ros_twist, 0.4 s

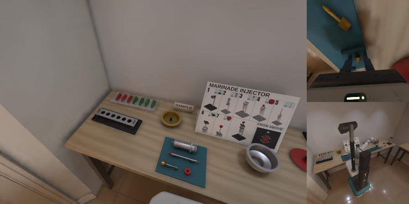R 312 -758 25, -9 -33 -94, 96 -27 0, 34. Base. Head 16 43. Camera 4 172 693, 70 20 -68, 27 -96 0

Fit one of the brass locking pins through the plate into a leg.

twist: {linear: {x: -0.001, y: 0.002, z: 0.000}, angular: {x: 0.01, y: -0.02, z: 0.00}}
gripper: {position: 0.000}
cmd_vel: {linear: {x: 0.000, y: 0.000}, angular: {z: 0.000}}
head: {pan: 0.00, tilt: 0.00}
